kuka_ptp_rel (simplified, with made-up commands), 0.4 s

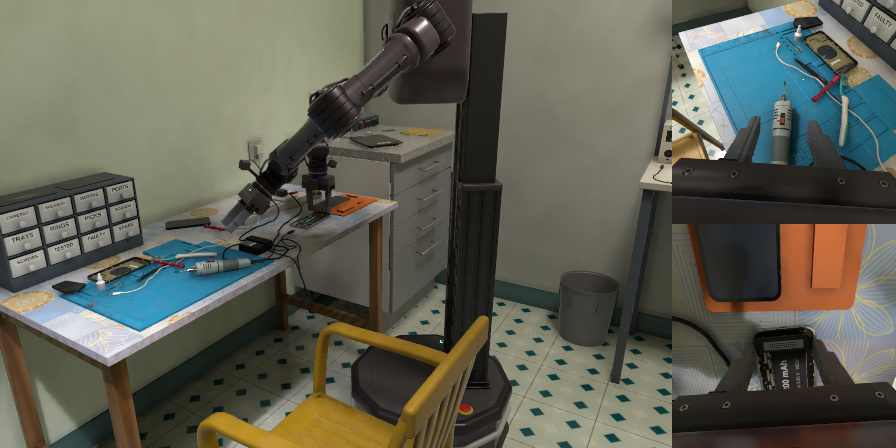R joints 22 56 -59 90 -57 -31 45, 357 -304 31, 0 0 -100, -86 51 0, 63. L joints 54 32 -97 85 -12 -70 -59, 579 156 136, 70 30 -65, 38 -92 -1, 52. Torso joints 823. Base. Camera 273 1504 603, 1 -94 -33, -100 -1 -2

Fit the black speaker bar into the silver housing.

R: PTP_REL {A1 -0.36, A2 -0.76, A3 -0.48, A4 -1.54, A5 1.46, A6 0.10, A7 -1.31}
R: GRIP(59.6)
